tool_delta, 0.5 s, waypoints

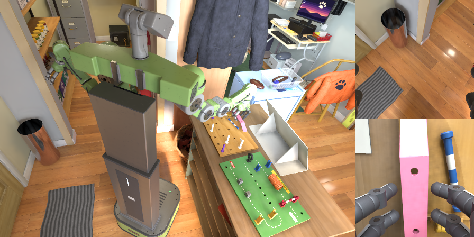R 515 1039 1095, 0 100 0, -96 0 -28, 38, tips 18 -27 147, 18 27 146, -18 27 146, -18 -27 146. L -698 779 1128, -41 87 28, 56 0 83, 126, tips 18 74 147, 18 -74 147, -18 -74 147, -18 74 147. Base. Camera 1093, 4 70 71, 100 -6 0

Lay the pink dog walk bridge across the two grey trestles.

R500500500500500500484t500509500i500493500m500491500r500509500 L500500500 B500500500
